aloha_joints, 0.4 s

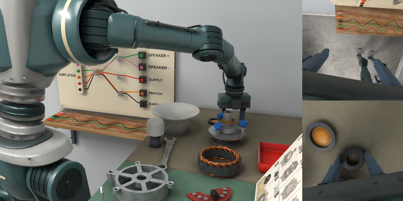R joints 78 41 -112 45 -75 63 -27, 561 -426 17, 0 0 -100, 50 -87 0, 54. L joints 73 -23 60 101 103 115 110, 443 372 251, 0 0 -100, 0 -100 0, 110. Torso joints 497. Base. Camera -543 -737 481, 81 49 -31, 51 -86 -2
[1.268, -0.410, 1.040, 1.757, 1.791, 2.010, 1.918, 1.00, 1.370, 0.714, -1.949, 0.791, -1.312, 1.103, -0.479, 0.49, 0.497, 0.000, 0.000, 0.000]

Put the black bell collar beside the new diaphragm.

[1.268, -0.410, 1.039, 1.757, 1.791, 2.010, 1.919, 1.00, 1.354, 0.706, -1.945, 0.773, -1.307, 1.093, -0.488, 0.45, 0.497, 0.000, 0.000, 0.000]
